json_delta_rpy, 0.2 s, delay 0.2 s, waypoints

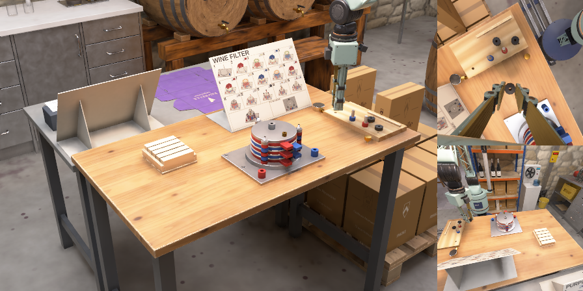R 734 24 122, 0 -1 -100, -80 60 -1, 30. Camera -432 1355 899, 72 -49 -48, -57 -82 -2

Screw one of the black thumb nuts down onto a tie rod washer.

{"arm": {"position": {"x": -8.5, "y": 54.8, "z": 9.2}, "rotation": {"roll": 0.9, "pitch": 0.3, "yaw": 33.4}, "grip": 0.11}}
